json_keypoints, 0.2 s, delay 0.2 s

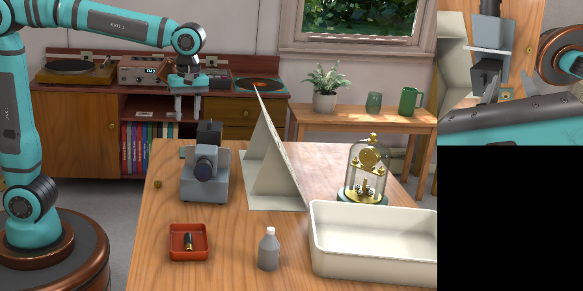R 569 93 225, 0 0 -100, -81 -58 0, 43. Camera 1094 -1246 725, -28 88 -38, 95 32 5
{"arm": {"points": [568.2, 92.8, 345.3, 594.1, 111.3, 225.4, 543.0, 74.6, 225.3]}}

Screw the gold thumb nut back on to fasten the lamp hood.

{"arm": {"points": [508.1, 44.5, 259.5, 524.7, 70.9, 139.4, 491.6, 17.4, 139.5]}}
